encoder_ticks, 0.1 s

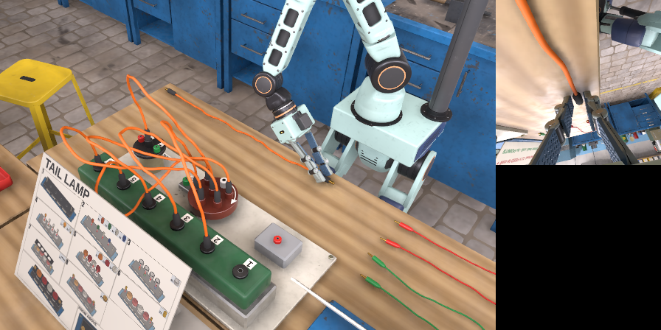R joints 49 26 14 135 37 55 24, 299 -1 23, 0 71 -71, -100 0 0, 22. Torso joints 302. Base. Camera 1143 438 905, -57 -47 -68, -65 76 2
2604,2341,2204,3583,2466,2677,2322,22,302,0,0,2048

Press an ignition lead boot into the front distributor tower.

2602,2344,2204,3580,2462,2678,2322,0,302,0,0,2048
